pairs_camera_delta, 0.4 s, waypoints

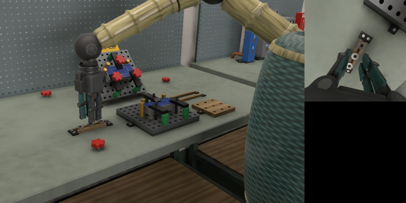R -212 44 1079, -4 94 35, 78 25 -58, 33. Base. Camera 489, 3 -93 -36

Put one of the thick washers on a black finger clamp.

position x=-2 y=+23 z=+10 rotation rx=+0.0 ry=-0.1 rz=+0.1 | base forward=+0 left=+0 turn_left=+0.0
